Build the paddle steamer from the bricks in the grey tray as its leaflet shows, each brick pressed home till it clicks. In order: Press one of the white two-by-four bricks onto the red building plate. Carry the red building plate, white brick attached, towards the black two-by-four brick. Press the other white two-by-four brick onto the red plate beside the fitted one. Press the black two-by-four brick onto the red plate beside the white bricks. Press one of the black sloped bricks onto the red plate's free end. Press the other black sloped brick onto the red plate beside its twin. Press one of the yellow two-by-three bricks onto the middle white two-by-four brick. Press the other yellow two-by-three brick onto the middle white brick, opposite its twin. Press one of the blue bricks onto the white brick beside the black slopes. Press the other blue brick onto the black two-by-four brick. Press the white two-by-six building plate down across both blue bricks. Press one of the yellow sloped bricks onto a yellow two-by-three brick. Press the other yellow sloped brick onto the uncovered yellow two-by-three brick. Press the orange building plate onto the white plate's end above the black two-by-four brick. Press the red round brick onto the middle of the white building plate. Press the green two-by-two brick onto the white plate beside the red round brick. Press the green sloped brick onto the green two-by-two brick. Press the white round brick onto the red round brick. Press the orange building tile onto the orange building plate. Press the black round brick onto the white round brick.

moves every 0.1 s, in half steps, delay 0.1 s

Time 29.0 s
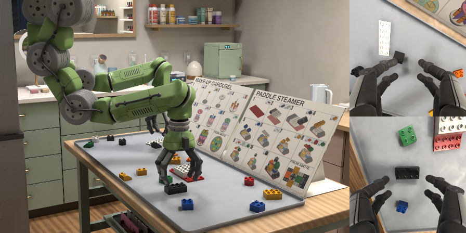C513 R502621565500600500591500542077t518453646i518547647m482546646r482454646e427569576 L485615685500600500581500441043t518529647i518470646m482470647r482530647e409561670

R494520504
R495528502
R497530501
R500524500
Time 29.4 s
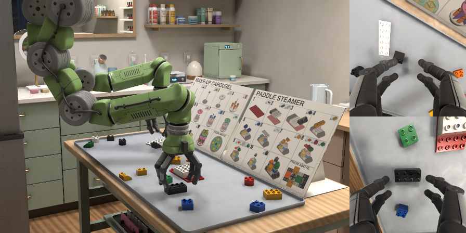C513 R502625566500600500591500542077t518453646i518547647m482546646r482454646e426571577 L485615685500600500581500441043t518529647i518470646m482470647r482530647e409561670

R498514499
hold
R498502499
hold
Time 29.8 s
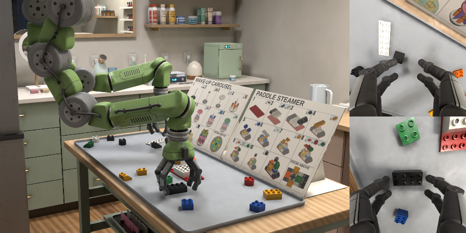C513 R502628565500600500591500542077t518453646i518547647m482546646r482454646e426571577 L485615685500600500581500441043t518529647i518470646m482470647r482530647e409561670

hold
Rt500503500i500497500m500497500r500503500
R497500501t500508500i500491500m500491500r500509500
Rt500512500i500488500m500488500r500512500
Rt500512500i500488500m500488500r500512500
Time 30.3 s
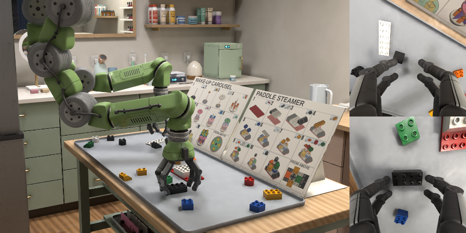C513 R502629566500600500591500542067t518459646i518541647m482541646r482459646e426571577 L485615685500600500581500441043t518529647i518470646m482470647r482530647e409561670

Ri500488500m500488500r500512500
Rt500498500i500501500m500488500r500512500
Rm500488500r500512500
R498500499t500508499i500489498m500492498r500508498
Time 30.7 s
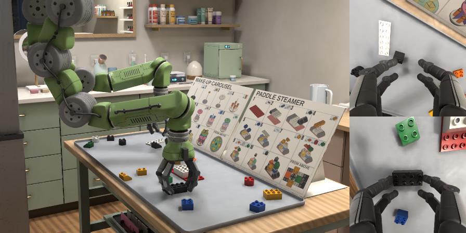C513 R502629566500600500591500542062t518461647i518539647m482527646r482473647e426571577 L485615685500600500581500441043t518529647i518470646m482470647r482530647e409561670

Rt500525494i500467491m500476490r500524490
Rt500537487i500450479m500462478r500538478
Rt500540484i500446474m500464477r500536477
Rt500542483i500443472m500475484r500525484
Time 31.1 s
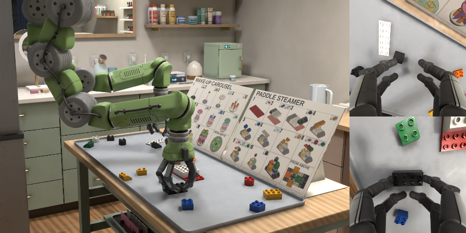C513 R502629565500600500591500542057t518465646i518537646m482505638r482495638e426571577 L485615685500600500581500441043t518529647i518470646m482470647r482530647e409561670

Rt500541484m500476486r500524486
hold
Ri500443473r500525485
hold
Rm500475484r500525484
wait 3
R497492501
R499486502
R504480512
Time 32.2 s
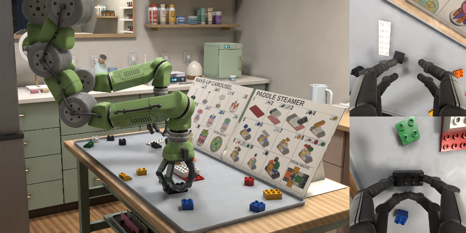C513 R502628566500600500591500542056t518465646i518538646m482505639r482495639e426571577 L485615685500600500581500441043t518529647i518470646m482470647r482530647e409561670

R512474524500498500500
R523462541500496500500
R533454558500494500500
R541464572500494500500
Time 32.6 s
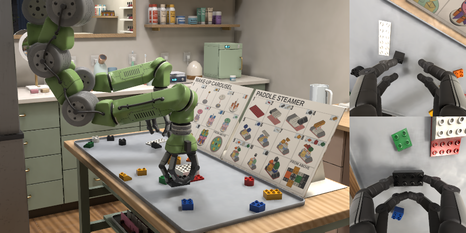C513 R506622572500600500590500544056t518465646i518538646m482505639r482495639e431569577 L484615685500600500581500441043t518529647i518470646m482470647r482530647e410561670

R543482577500494500500
R539498571500494500500
R533506558501494498500
R522508538503496499500
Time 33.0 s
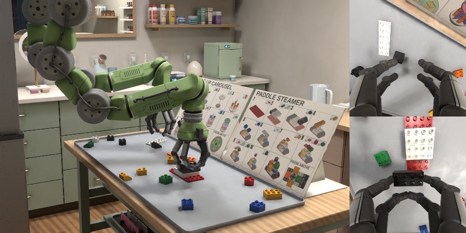C513 R515619587500600499588501548056t518465646i518538646m482505639r482495639e440568579 L485615685500600500581500441043t518529647i518470646m482470647r482530647e409561670

R512506524
R504502512
hold
hold
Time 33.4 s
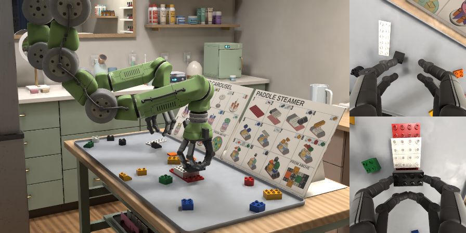C513 R518620592500600500587500549056t518465646i518538646m482505639r482495639e442569580 L485615685500600500581500441043t518529647i518470646m482470647r482530647e409561670

hold
R496504499
R495508496500498500500
R495514496
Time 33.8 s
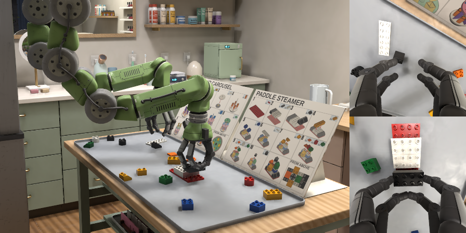C513 R517621592500600500587500550056t518465646i518538646m482505639r482495639e442569580 L485615685500600500581500441043t518529647i518470646m482470647r482530647e409561670

R496520499
R497518501
R497512503
R495508502
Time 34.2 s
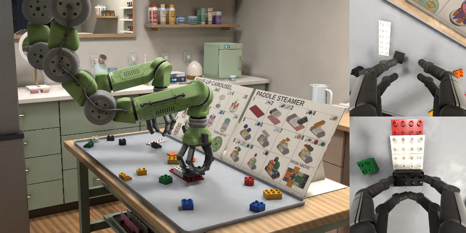C513 R517625592500600500587500550056t518465646i518538646m482505639r482495639e441570580 L485615685500600500581500441043t518529647i518470646m482470647r482530647e409561670

R497506503
R497506501
R497504501
R496502500
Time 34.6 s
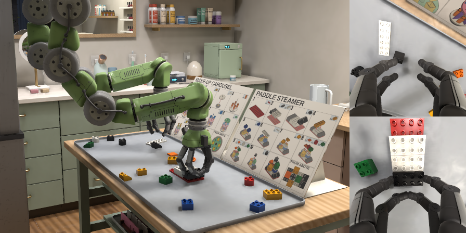C513 R517627592500600500587500550056t518465646i518538646m482505639r482495639e441570580 L485615685500600500581500441043t518529647i518470646m482470647r482530647e409561670

hold
hold
R497506501
R497510501
R497516501
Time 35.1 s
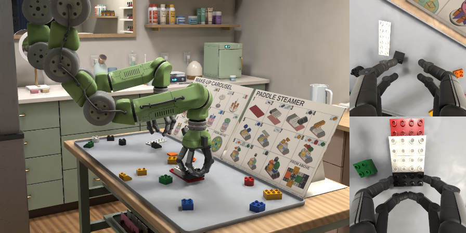C513 R517627592500600501587500550056t518465646i518538646m482505639r482495639e441570580 L484615685500600500581500441043t518529647i518470646m482470647r482530647e409561670

R498524499
R498528499
R497526501
R496526500
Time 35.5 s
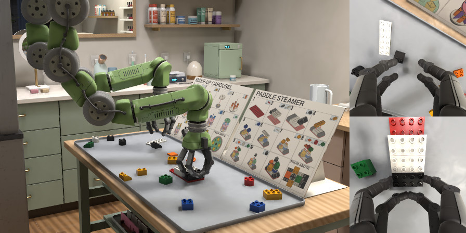C513 R517628592500600501587499550056t518465646i518537646m482505639r482495639e441571580 L484615685500600500581500441043t518529647i518470646m482470647r482530647e410561670

R496524499
R496514499
R496504500
R496502500
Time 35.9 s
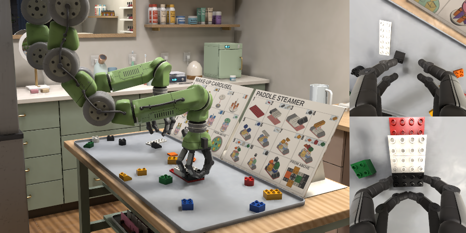C513 R517628592500600501587499550056t518465646i518537646m482505639r482495639e441571580 L484615685500600500581500441043t518529647i518470646m482470647r482530647e410561670

hold
hold
hold
Rt500532489i500455484m500480488r500519488 L485496511500496500500
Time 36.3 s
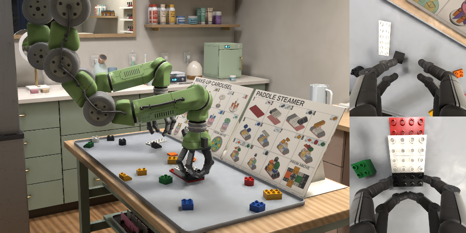C513 R517628592500600501587499550056t518465646i518537646m482505639r482495639e441571580 L484615685500600500581500441043t518529647i518470646m482470647r482530647e409561670

R497502501t500511498i500483498m500493497r500507497 L469494525500490500500
Rt500499500i500500501m500500501r500500501 L450492541500482500500
R496500500t500499500i500501500m500501500r500499500 L433492556500476500500
R496494500t500499500i500501500m500501499r500499499e502490501 L420492568500472500500e472508506
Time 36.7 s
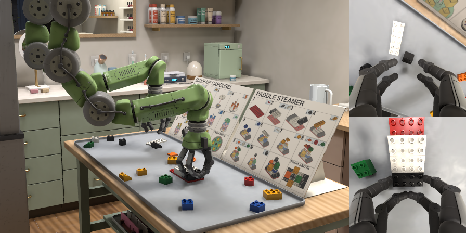C513 R517628592500600501587500550061t518463646i518540647m482507641r482493641e441571580 L475614693500600499587500451043t518529647i518470646m482470647r482530647e402563672

R497484501t500498500i500501500m500501499r500499499e502492501 L410492577500470500500e444508506
R498474499t500495500i500504500m500508501r500492501 L406496577500468500500
R497468501t500488500i500511500m500524505r500476505 L403500578502468501500
R494468517500492500500t500490500m500532506r500468506 L406504577501468503500
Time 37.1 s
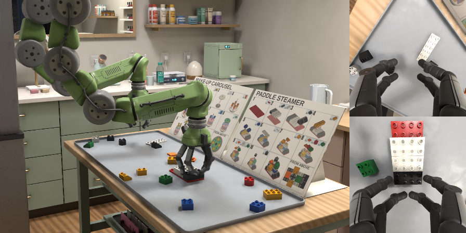C513 R517623592500600500587500550071t518457646i518544647m482516642r482485642e441569580 L456613709501600499596499472043t518529647i518470646m482470647r482530647e390565672

R486474535500482500500t500495500i500505500m500527504r500473504 L408508576501468503500
R479476560500470500500t500501500i500499500m500516501r500483501 L420510568501472503500
R472478584500460500500t500504500i500497500m500508500r500492500 L435510556502478501500
R465482602500452500500i500496500 L453510540502484501500
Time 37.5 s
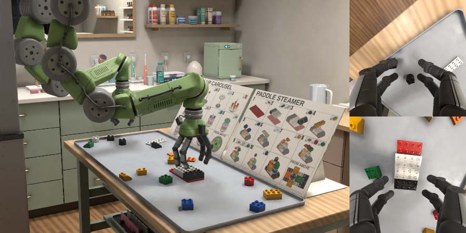C513 R513619602500600500577500563080t518452646i518549647m482541646r482458646e440568581 L441614722501600499600499490043t518529647i518470646m482470647r482530647e385565672

R461488612500446500500i500496500 L469506525499490502500
R460492615500444500500 L485500511499494502500
R459494617502442501500 L497498503502498501500
R459496617502442501500
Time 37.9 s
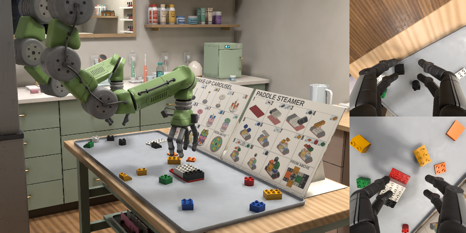C513 R504616629500600499542501591074t518455646i518545647m482544646r482456646e440567588 L435615727500600499600500497043t518529647i518470646m482470647r482530647e383566672

R460500615502442501500
R462502616502444501500
R459504617502444501500
R458506619502442501500
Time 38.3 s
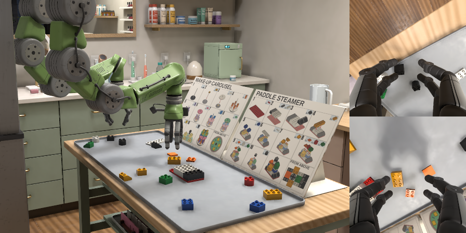C513 R496617654500600499501501600073t518455646i518545647m482544646r482456646e443565599 L436616727500600500600500497043t518529647i518470646m482470647r482530647e383566672

R459508617502442501500
R461510618502442501500
R462510614504444501500
R466510600504452501500
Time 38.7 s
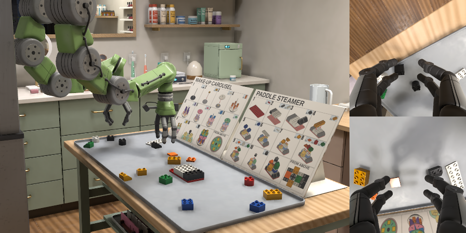C513 R487619679500600499460501592073t518455646i518545647m482544646r482456646e446560614 L436616727500600500600500497043t518529647i518470646m482470647r482530647e383566672

R473508582503460499500
R481504555503472499500
R489502534504482501500
R494500515
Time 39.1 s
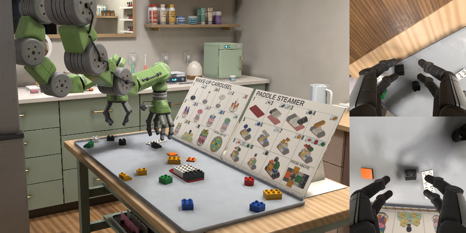C513 R483621693500600499440501580073t518455646i518545647m482544646r482456646e447555624 L435616727500600500600500497043t518529647i518470646m482470647r482530647e383566672

R499498502503498499500
hold
hold
R501498498500500500500
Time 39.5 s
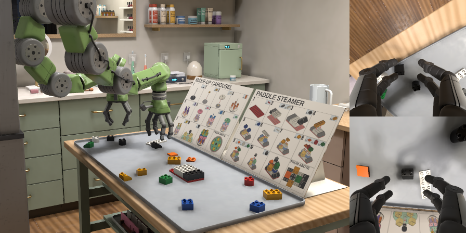C513 R483621693500600500440500580073t518455646i518545647m482544646r482456646e447555624 L436616727500600500600500497043t518529647i518470646m482470647r482530647e383566672

hold
Rt500506500i500494500m500494500r500506500
R501500498t500512500i500489500m500488500r500512500
R501502498t500512500i500488500m500488500r500512500
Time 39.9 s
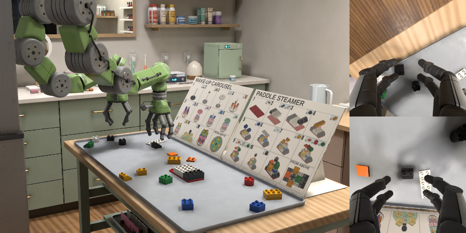C513 R483621694500600500440500580063t518461646i518540647m482539646r482461646e447555625 L436616727500600500600500497043t518529647i518470646m482470647r482530647e383566672

Rt500501500i500498500m500498500r500502500
R501502498t500510498i500485497m500485497r500515497
Rt500502500i500498500m500498500r500502500
Rt500504501i500497501m500497501r500502501
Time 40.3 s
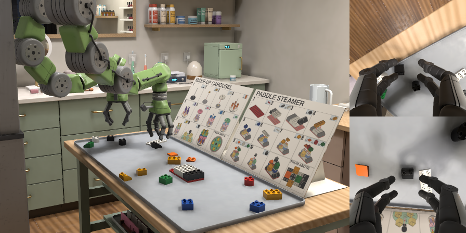C513 R483621694500600500440500580041t518471645i518528645m482527645r482473645e448555625 L436616727500600500600500497043t518529647i518470646m482470647r482530647e383566672

R500500500500498500500t500509499i500487498m500487498r500512498
R500504500t500521493i500469489m500470489r500530489
R499510497t500499500i500502500m500503500r500497500
R499518497
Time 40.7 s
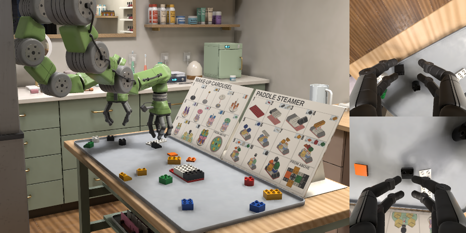C513 R483623694500600499439500579012t518483643i518511641m482511641r482489641e448554626 L436616727500600500600500497043t518529647i518470646m482470647r482530647e383566672

R499528497m500519506
R499528497m500508502r500492502
R500520496
R501510498
